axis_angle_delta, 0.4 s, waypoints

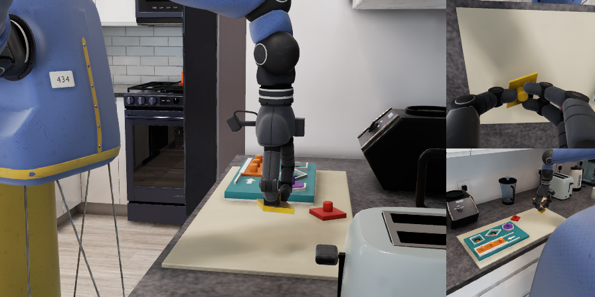R 803 -209 82, -1 4 -100, -26 97 4, 7, tips 0 -16 158, 15 14 159, -15 14 159. Camera 1178 -1111 370, -46 87 -19, 88 47 0

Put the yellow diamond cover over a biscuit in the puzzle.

position: -4.2 14.4 2.3; rotation: -0.03 0.06 -1.00 21.9; gripper: 0.0; thumb: 0.0 0.5 -0.2; index: 0.0 -0.3 -0.1; middle: 0.0 -0.5 -0.2
